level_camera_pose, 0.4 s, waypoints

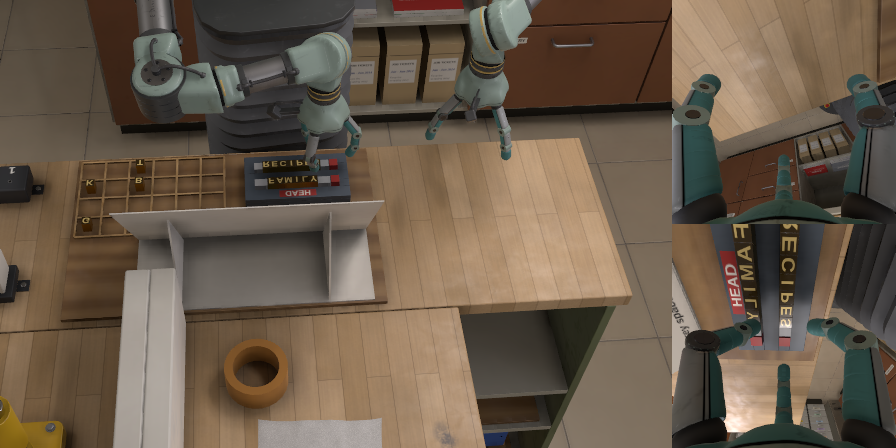R 7 1288 1192, 0 100 0, 40 0 92, 68, tips 0 -38 146, 33 19 147, -44 25 148. L 286 1224 1199, 0 100 0, -98 0 -19, 142, tips 0 82 147, 71 -41 147, -71 -41 147. Base. Camera 2214, 2 78 62, 100 -2 0
R502822548500600500540500592068t500500500i500500500m500500500 L572806550500600500402500481142t500500500i500500500m500500500 B500500500

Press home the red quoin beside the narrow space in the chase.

R505818542500600500481500598060t500501500m511494498 L571806550
